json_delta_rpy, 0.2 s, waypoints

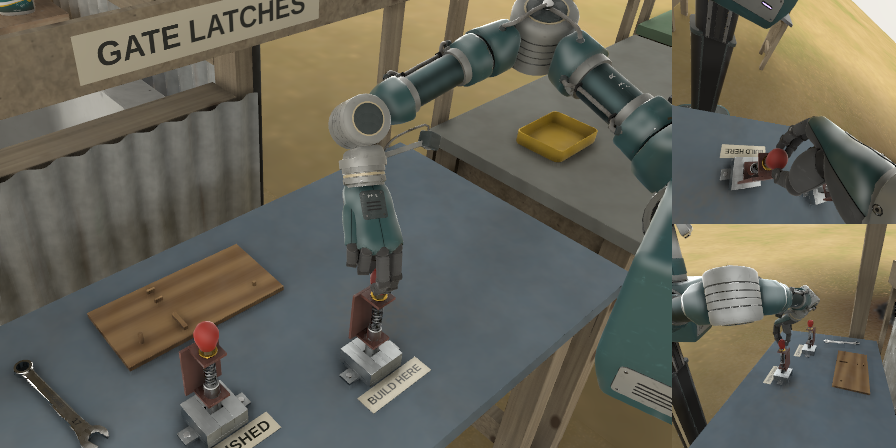R 418 33 188, 0 0 -100, -72 69 0, 22, tips 14 28 124, 24 67 125, 7 63 125, -9 40 58, -21 39 53. Base. Camera 102 683 837, 41 -68 -61, -84 -55 5

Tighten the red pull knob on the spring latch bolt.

{"arm": {"position": {"x": -0.2, "y": 0.0, "z": 0.7}, "rotation": {"roll": 0.4, "pitch": -0.3, "yaw": -26.0}, "grip": 0.08, "thumb": {"thumb_x": 4.5, "thumb_y": 24.6, "thumb_z": -8.1}, "index": {"index_x": -2.2, "index_y": -13.9, "index_z": -4.1}, "middle": {"middle_x": -0.5, "middle_y": -10.4, "middle_z": -4.2}, "ring": {"ring_x": -0.6, "ring_y": 0.6, "ring_z": -1.3}, "little": {"little_x": 0.0, "little_y": 1.0, "little_z": -1.7}}, "base": {"forward": 0.1, "left": 0.1, "turn_left": 0.0}}
